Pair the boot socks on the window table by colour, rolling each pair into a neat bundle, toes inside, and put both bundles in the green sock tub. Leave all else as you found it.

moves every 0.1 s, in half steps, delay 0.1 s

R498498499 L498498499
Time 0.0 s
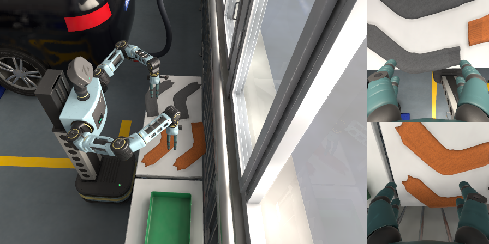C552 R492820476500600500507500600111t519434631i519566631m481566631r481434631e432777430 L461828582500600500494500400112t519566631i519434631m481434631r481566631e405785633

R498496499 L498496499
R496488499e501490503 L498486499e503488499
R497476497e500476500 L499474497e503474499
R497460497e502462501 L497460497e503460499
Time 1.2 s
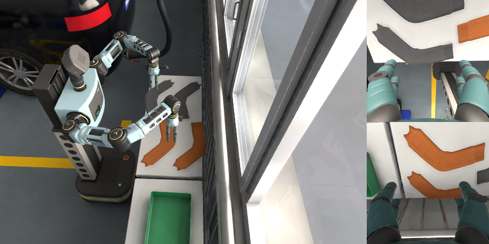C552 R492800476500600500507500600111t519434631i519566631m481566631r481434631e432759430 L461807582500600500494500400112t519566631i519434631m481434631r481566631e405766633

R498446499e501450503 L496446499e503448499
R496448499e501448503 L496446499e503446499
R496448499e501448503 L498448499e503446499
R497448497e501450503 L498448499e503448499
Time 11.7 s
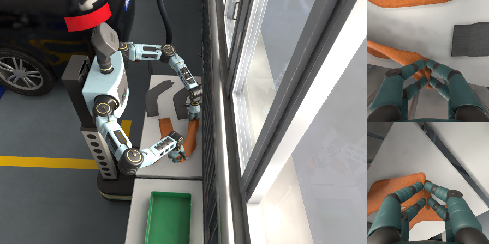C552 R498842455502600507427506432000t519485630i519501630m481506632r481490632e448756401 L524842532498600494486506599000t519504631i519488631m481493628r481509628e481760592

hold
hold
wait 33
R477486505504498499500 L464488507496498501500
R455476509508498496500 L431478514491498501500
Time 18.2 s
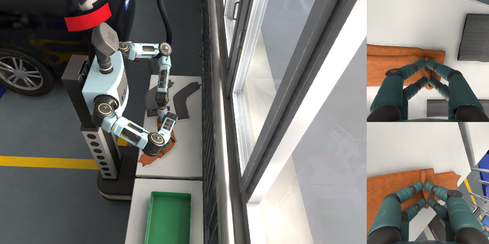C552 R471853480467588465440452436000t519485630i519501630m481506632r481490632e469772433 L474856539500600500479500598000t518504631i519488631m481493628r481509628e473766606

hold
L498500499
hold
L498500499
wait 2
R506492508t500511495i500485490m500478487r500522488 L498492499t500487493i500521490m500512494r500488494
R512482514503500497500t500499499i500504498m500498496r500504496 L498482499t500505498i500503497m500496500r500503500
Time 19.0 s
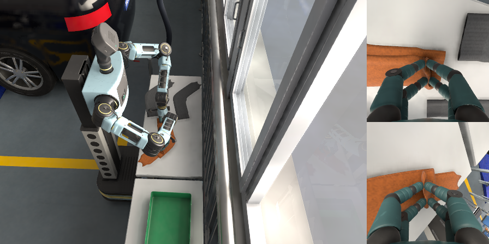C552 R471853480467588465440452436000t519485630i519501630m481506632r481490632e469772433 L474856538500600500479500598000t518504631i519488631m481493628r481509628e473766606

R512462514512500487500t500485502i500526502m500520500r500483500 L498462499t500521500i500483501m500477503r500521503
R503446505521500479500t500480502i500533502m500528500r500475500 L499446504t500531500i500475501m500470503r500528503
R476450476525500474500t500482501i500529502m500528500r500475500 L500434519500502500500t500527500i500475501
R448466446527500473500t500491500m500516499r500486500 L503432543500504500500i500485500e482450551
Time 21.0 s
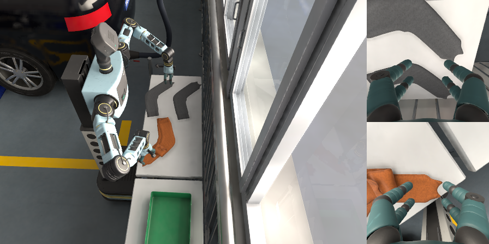C552 R452849460500600500431500427054t519465631i519535631m481536631r481465631e433760394 L482832612501600499509501600058t519537631i519463631m481463631r481537631e418749644

L498498499
hold
hold
hold
R499500497
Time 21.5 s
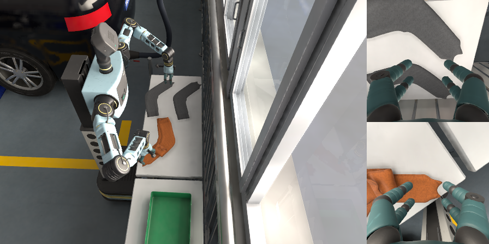C552 R452849460500600500431500427054t519465631i519535631m481536631r481465631e433760394 L482832612500600500509500600058t519537631i519463631m481463631r481537631e418749644

L499498497
hold
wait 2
R486518504t500505500i500495500m500495500r500505500
R476536509500502500500e515516507
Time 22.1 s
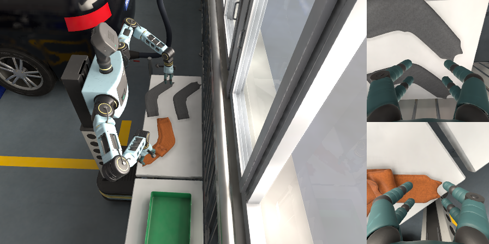C552 R452849460500600500431500427054t519465631i519535631m481536631r481465631e433760394 L482832612500600500509500600058t519537631i519463631m481463631r481537631e418749644

R471546512500504500500t500505500i500495500m500495500r500505500e519524512
R478546510t500505500i500495500m500495500r500505500e517524512
R486540506t500505500i500495500m500495500r500505500e513520511
R493530502t500505500i500495500m500495500r500506500e510514507
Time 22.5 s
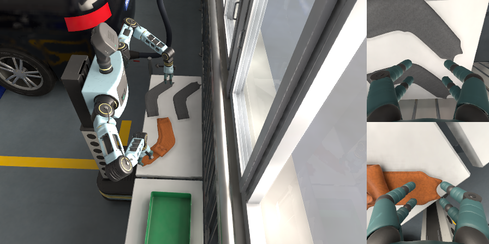C552 R448857461500600500430500429041t519472631i519529631m481530631r481471631e436765396 L482832612500600500509500600058t519537631i519463631m481463631r481537631e418749644

R496518499t500505500i500495500m500495500r500506500e505506504
Rt500505500i500495500m500495500r500505500
Rt500505500i500495500m500495500r500505500
Rt500505500i500495500m500495500r500505500
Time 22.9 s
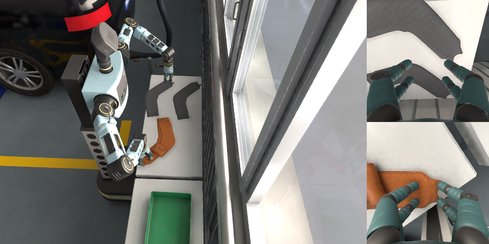C552 R448859462501600500430501429030t519477631i519524631m481524631r481475631e437765397 L482832612500600500509500600058t519537631i519463631m481463631r481537631e419749644

Rt500505500i500495500m500495500r500505500
Rt500505500i500495500m500496500r500505500
Rt500505500i500495500m500496500
Rt500505500i500495500m500496500r500499500
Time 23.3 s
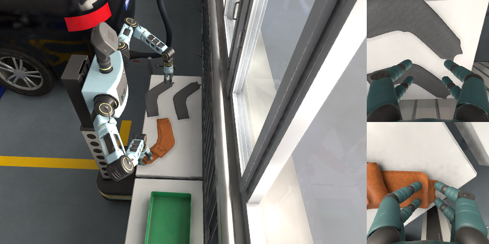C552 R448859462501600500430501428019t519483631i519518631m481519631r481480631e437765397 L482832612500600500509500600058t519537631i519463631m481463631r481537631e419749644

Rt500504500i500495500m500496500
Rt500504500i500495500m500496500
Rt500504500i500496500m500496500
Rt500504501i500496501m500496501
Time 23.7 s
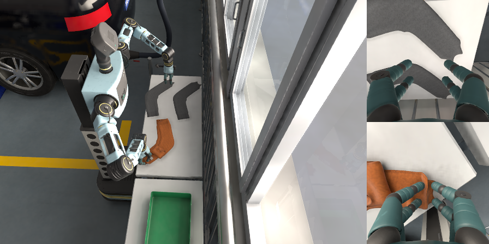C552 R448859462501600500430500428008t519488631i519513631m481515631r481480630e437765397 L482832612500600500509500600058t519537631i519463631m481463631r481537631e419749644

Rt500504501i500496501m500499501
Rt500504500i500495500m500502500
Rt500499500i500494500m500503500
Ri500496500
Rt500507497i500491496m500491497r500507498
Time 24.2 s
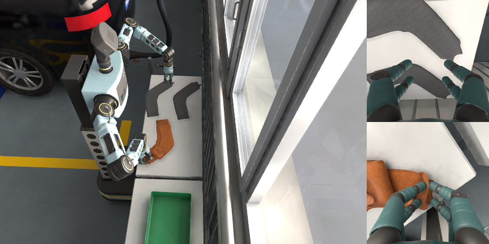C552 R448859462501600499430500429002t519490631i519508632m481514631r481479630e437765397 L482832612500600500509500600058t519537631i519463631m481463631r481537631e419749644

R499506497t500513495i500483491m500481493r500517495
R502486501499500504500t500518492i500477486m500476488r500523491
R506462506495500509500m500483491r500517493
R513442512489500513500r500515493
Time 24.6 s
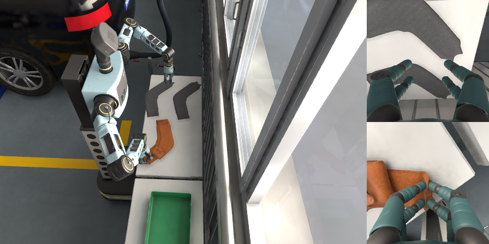C552 R448857462499600498430498429000t519491631i519508631m481504628r481488628e438765397 L482832612500600500509500600058t519537631i519463631m481463631r481537631e419749644

R517434518484500516500
R530442531478500522500i500476486
R543452543472500529500m500485492
R553468552469500530500e617514596
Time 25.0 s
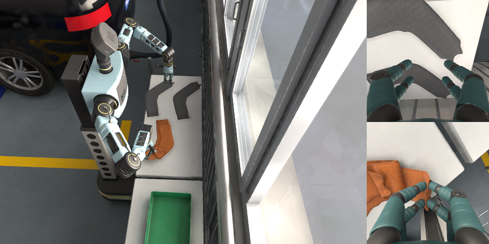C552 R453847466486598486431480430000t519491631i519508631m481504628r481488628e450765404 L482831612500600500509500600058t519537631i519463631m481463631r481537631e418749644

R555484557472500529500e604514602
R552508554478500524500
R545532550481500521500
R537544541485500514500
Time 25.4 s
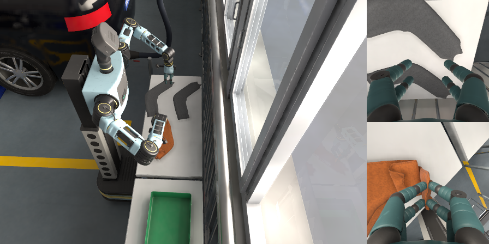C552 R462847476471591471436458435000t519492631i519508631m481504628r481488628e465769422 L482832612500600500509500600058t519537631i519463631m481463631r481537631e418749644

R531546533488500511500
R521532519
hold
hold
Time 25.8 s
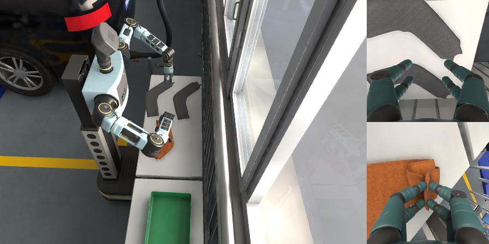C552 R466853481466587465439451438000t519492631i519508631m481504628r481488628e469773432 L482832612500600500509500600058t519537631i519463631m481463631r481537631e418749644

hold
hold
hold
hold
R505494506t500514493i500479488m500488493r500513494
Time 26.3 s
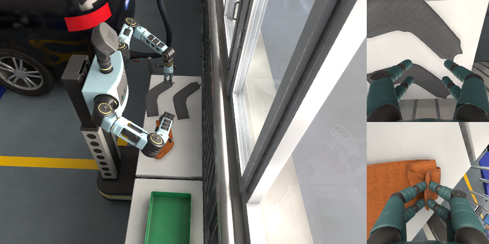C552 R467853481466588466438452438000t519492631i519508631m481504628r481488628e468773432 L482832612500600500509500600058t519537631i519463631m481463631r481537631e418749644

R511484512503500497500t500498498i500496496m500504500r500499500
R513462512512500487500t500479501i500520500m500525503r500482503
R506446506521500479500t500475501i500530500m500533503r500474503
R491450489528500471500t500474501i500529501m500529502
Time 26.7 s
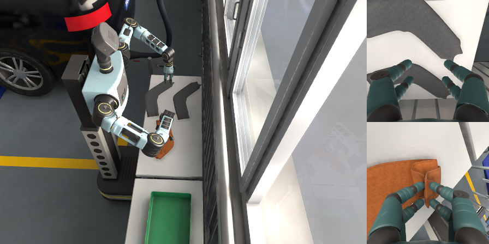C552 R469847483472592471436460435030t519475632i519521631m481522631r481475631e468770429 L482832612500600500509500600058t519537631i519463631m481463631r481537631e418749644

R473468473534500465500t500486499m500516500
R458490460537500461500i500507500
R452506453540500460500t500499500
R453528456539500462500
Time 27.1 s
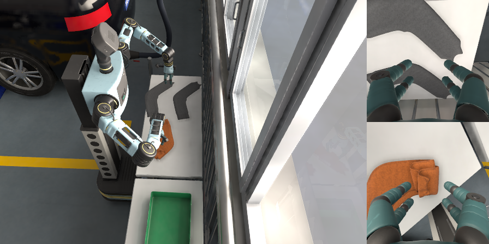C552 R465844478491599490430486429060t519462631i519538631m481537631r481462631e461766415 L482832612500600500509500600058t519537631i519463631m481463631r481537631e418749644

R458540461536500465500
R470534476524500476500
hold
hold
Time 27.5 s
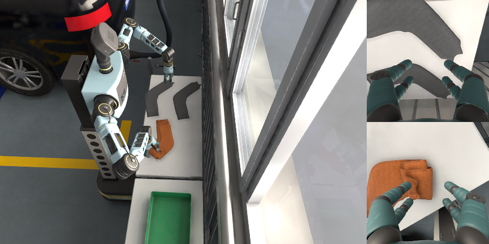C552 R459850473510599510431514429060t519462631i519538631m481538631r481462631e441765398 L482831612500600500509500600058t519537631i519463631m481463631r481537631e418749644

hold
hold
R501512496t500505500i500495500m500495500r500505500
R502524492
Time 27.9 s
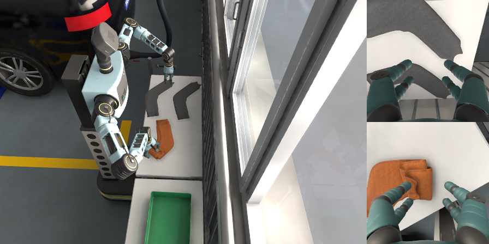C552 R459851473510599510430514430058t519463631i519538631m481537631r481463631e441765398 L482832612500600500509500600058t519537631i519463631m481463631r481537631e418749644

R505534491t500505500i500495500m500495501r500505500
R504536493t500505500i500495500m500495500r500505500
R501534496t500505500i500495500m500495500r500505500
R499528497t500505500i500495500m500495500r500505500
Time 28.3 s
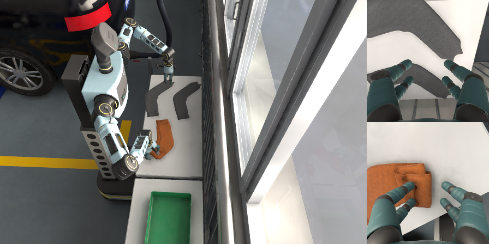C552 R460857472510599510430514430045t519470631i519532631m481531631r481469631e441767400 L482832612500600500509500600058t519537631i519463631m481463631r481537631e418749644

R500518500t500505500i500494500m500495500r500505500
Rt500505500i500494500m500495500r500505500
R502508501t500506500m500495500r500506500
R502508501t500506500i500495500m500495500
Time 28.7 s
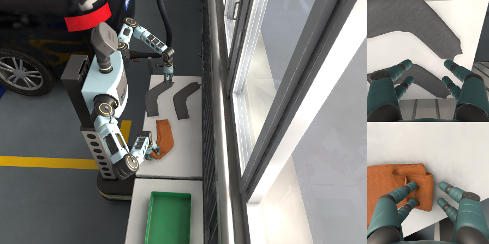C552 R460858472510599510431515430036t519474631i519526631m481525631r481471631e442768400 L482832612500600500509500600058t519537631i519463631m481463631r481537631e419749644

R502508501t500506500i500495500m500495500r500506500
R500508500t500506500i500495500m500495500r500506500
R500508500t500506500i500495500m500495500
Rt500501500i500495500m500495500r500505500
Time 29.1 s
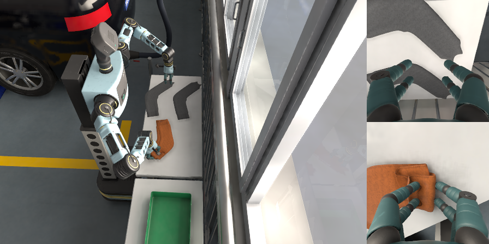C552 R461858473511599511431515429025t519479632i519521631m481520631r481476631e442768400 L482832612500600500509500600058t519537631i519463631m481463631r481537631e419749644

R499508497i500495500m500495500r500505500
R499508497i500495500m500495500r500505500
Ri500495500m500495500r500505500
R499508497i500495500m500495500r500501500
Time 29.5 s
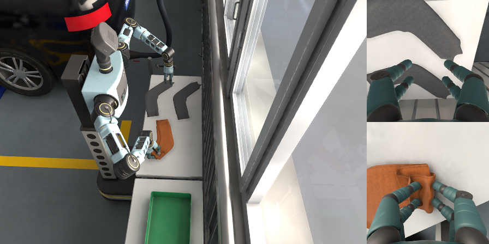C552 R461858473511599511431516430020t519479631i519515631m481515631r481477631e443768401 L482832612500600500509500600058t519537631i519463631m481463631r481537631e419749644

Ri500494500m500495500
Ri500494500m500494500
Ri500494500m500494500
Ri500494500m500494500
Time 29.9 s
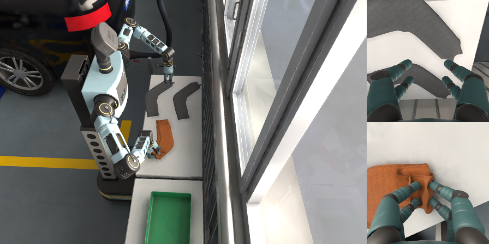C552 R461858473511599511431515430014t519479631i519510632m481509632r481477631e443768401 L482832612500600500509500600058t519537631i519463631m481463631r481537631e419749644

Ri500494500m500494500
R499506497497500503500i500493499m500494499
R503494503488498511500i500493499m500494499
R508478509479496521500t500506498i500491496m500492496r500509498e557496533
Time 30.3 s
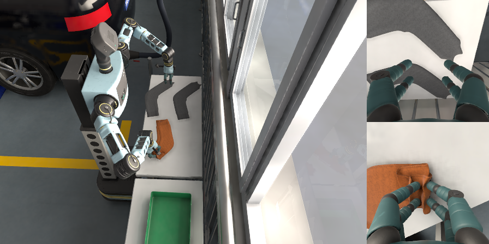C552 R461858473510599510431514429010t519478631i519504632m481504631r481477631e443768401 L482832612500600500509500600058t519537631i519463631m481463631r481537631e419749644

R512466516473492527500t500513496i500484491m500484491r500518494e578494552
R516458522468488530500t500518493i500479486m500479486r500526490
R522460530465484531500
R526464538466478529500
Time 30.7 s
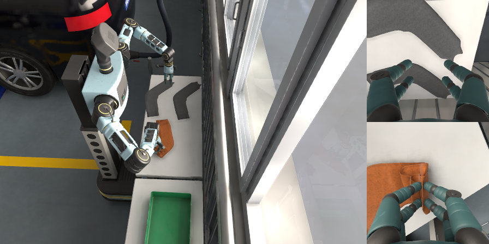C552 R464852476493599491435488425001t519483630i519500630m481499629r481482630e457768412 L482832612500600500509500600058t519537631i519463631m481463631r481537631e418749644

R528474544469474526500r500521491
R529486547472474521500i500480487m500480487
R528500544474474517500
R527512542474474515500
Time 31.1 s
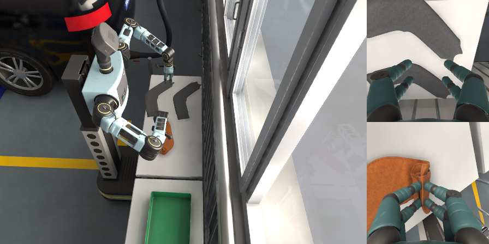C552 R468849483483595473449468420001t519483630i519500630m481499629r481483630e467768425 L482832612500600500509500600058t519537631i519463631m481463631r481537631e418749644

R524518537479478512500
R519520531484482510500
R510514520490488505500
hold
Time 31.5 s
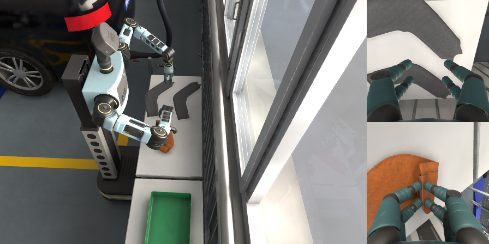C552 R473852490480589459462454420001t519483630i519500630m481499629r481483630e473771442 L482832612500600500509500600058t519537631i519463631m481463631r481537631e418749644

hold
hold
hold
hold
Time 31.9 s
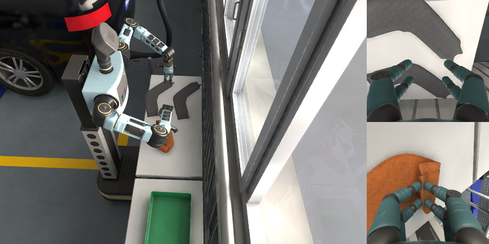C552 R473852490481588457464453420001t519483630i519500630m481499629r481483630e473772445 L482832612500600500509500600058t519537631i519463631m481463631r481537631e418749644

R503494505503500499500t500512495i500484489m500484489r500518492
R505484510508500496500t500501499i500503498m500503498r500505498
R504466508518500491500t500485501i500527502m500528502r500487501
R499450497528500486500t500479502i500537502m500537502r500479502
R490452480536506480500t500480501i500534501m500535501r500478501
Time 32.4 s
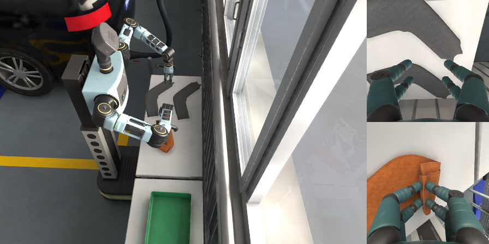C552 R474849492484591463462460417020t519476630i519512631m481512631r481479630e473769440 L482832612500600500509500600058t519537631i519463631m481463631r481537631e418749644

R482466465539512477500t500490500i500519499m500519499r500487500
R476488450542520473500
R471504445546524473500m500502500r500499500
R471524445546524475500
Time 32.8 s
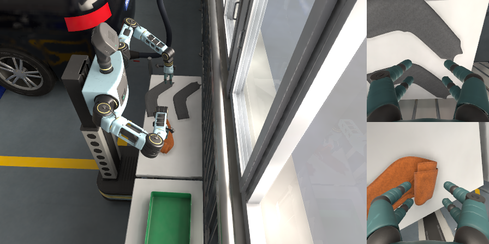C552 R472843487495599484453483413059t519462631i519537631m481538631r481462631e467765424 L482832612500600500509500600058t519537631i519463631m481463631r481537631e418749644

R473534452543520478500
R482528469528514486500
R490514484
R497504495
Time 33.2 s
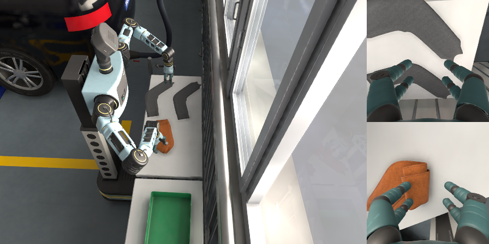C552 R468848479508599511442513420060t519462631i519538631m481538631r481462631e449765404 L482831612500600500509500600058t519537631i519463631m481463631r481537631e418749644

hold
hold
R498514506500502500500t500505500i500495500m500495500r500505500
R500530513500506500500
